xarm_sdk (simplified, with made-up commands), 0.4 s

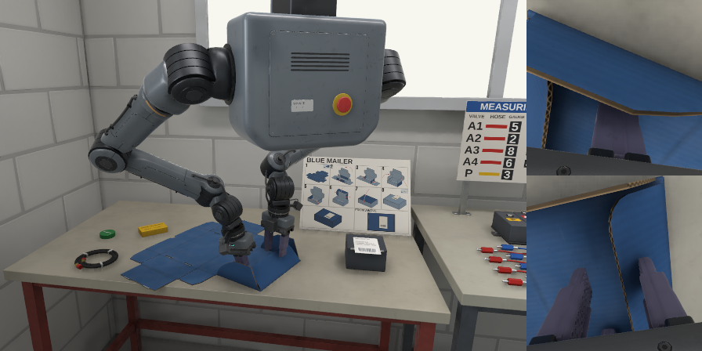R 231 -33 53, 6 4 -100, -83 -55 -8, 46. L 192 81 17, -1 -24 -97, 71 68 -18, 0. Base. Camera -825 394 599, 91 -33 -26, -34 -94 0
right.set_servo_cartesian([231.2, -33.1, 52.9, -175.6, 0.2, -56.6])
right.set_gripper_position(413)
left.set_servo_cartesian([192.3, 80.6, 16.7, -169.5, 9.5, 135.2])
left.set_gripper_position(0)
base.move(0.0, 0.0, 0.0)

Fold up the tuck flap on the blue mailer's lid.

right.set_servo_cartesian([238.6, -29.5, 41.8, -174.9, -0.1, -56.8])
right.set_gripper_position(502)
left.set_servo_cartesian([185.8, 82.1, 4.8, -169.3, 9.0, 135.2])
base.move(-0.1, 0.0, 0.0)
